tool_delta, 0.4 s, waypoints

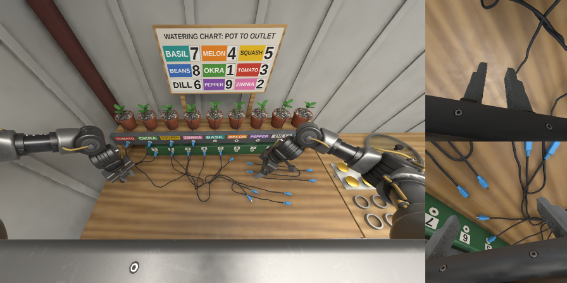R 233 639 343, -30 95 13, -39 0 -92, 110. L -410 648 291, -8 99 7, 63 0 78, 27. Base. Head 0 52. Camera 781, 0 79 62, 100 0 0

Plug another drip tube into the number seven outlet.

R491445546500500500449 L500501501500501501500 B500500500
